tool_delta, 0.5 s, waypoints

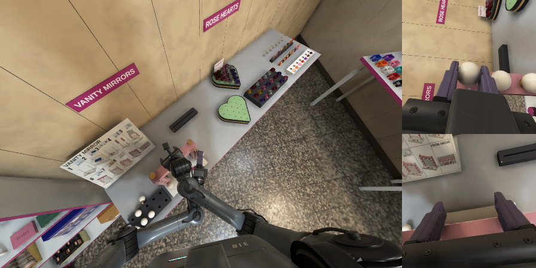R -173 709 167, -43 78 45, 71 0 70, 80. L -4 728 172, 9 7 99, -6 100 -6, 35. Base. Head -10 68. Camera 988, 0 93 37, 100 0 0

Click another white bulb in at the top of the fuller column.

R493501501500499500500 L487502510500504500465 B500500500 E501500
